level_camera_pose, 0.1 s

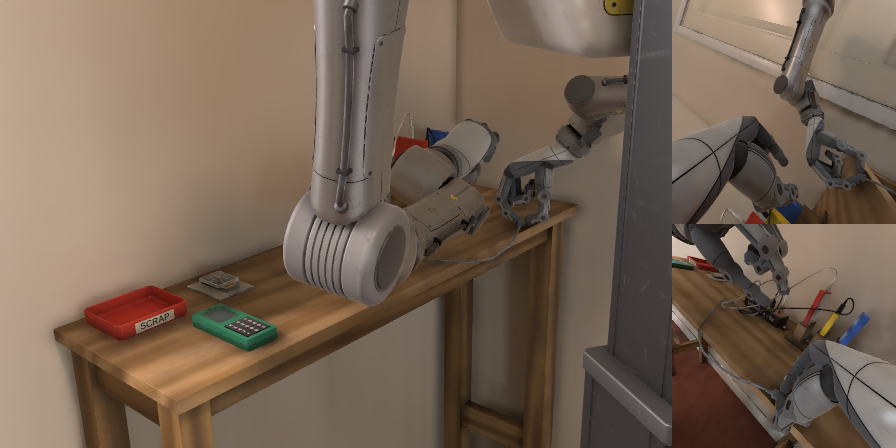R 308 438 1296, -13 98 -16, -91 -5 42, 1, tips 18 38 122, 19 62 124, 7 48 69, -11 46 61. L 223 324 1243, 21 54 81, -58 74 -34, 15, tips 15 -28 134, 17 -73 135, 7 -47 80, -11 -43 72. Base. Camera 449, -1 31 95, 100 4 0
R577609574487598484409495542001t500500500i500500500m500500500r500500500 L556581561521554581442574466015t500500500i500500500m500500500r500500500 B500500500

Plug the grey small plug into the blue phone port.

R576603574485597482410494543000t500505499i500496498m500500501 L556581561521554582441574467015
